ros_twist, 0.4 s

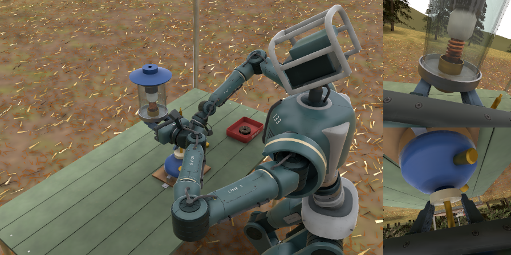R 492 -53 115, 26 73 -64, -94 35 2, 53. L 521 107 362, 91 -42 0, -42 -91 0, 46. Base. Camera 16 1014 1015, 31 -77 -56, -93 -37 0

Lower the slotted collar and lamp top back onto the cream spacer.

right_twist: {linear: {x: -0.002, y: -0.001, z: 0.000}, angular: {x: 0.01, y: 0.00, z: 0.00}}
right_gripper: {position: 0.074}
left_twist: {linear: {x: 0.000, y: 0.000, z: 0.000}, angular: {x: 0.00, y: 0.00, z: 0.00}}
left_gripper: {position: 0.036}
cmd_vel: {linear: {x: 0.000, y: 0.000}, angular: {z: 0.000}}
